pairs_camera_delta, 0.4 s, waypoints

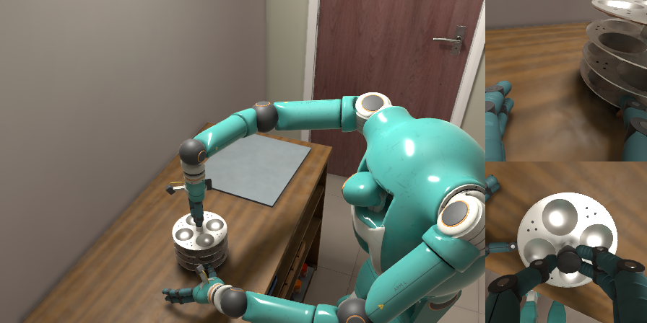R -132 165 1348, 1 81 59, -21 -57 79, 21, tips 0 -18 145, 12 19 146, -12 21 146. L -157 350 1327, -58 -2 81, 74 -42 52, 126, tips 0 75 146, 12 -74 147, -12 -74 147. Base. Camera 1091, -3 -81 -58

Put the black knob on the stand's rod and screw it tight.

R: position x=+0 y=+2 z=+3 rotation rx=+0.6 ry=+41.1 rz=+29.3 grip=-15 thumb thumb_x=+0 thumb_y=+29 thumb_z=-16 index index_x=+0 index_y=-23 index_z=-10 middle middle_x=+0 middle_y=-24 middle_z=-9 | L: position x=+1 y=+4 z=+2 rotation rx=-0.2 ry=+0.0 rz=+0.4 thumb thumb_x=+0 thumb_y=-3 thumb_z=+1 | base forward=+1 left=+0 turn_left=+0.1
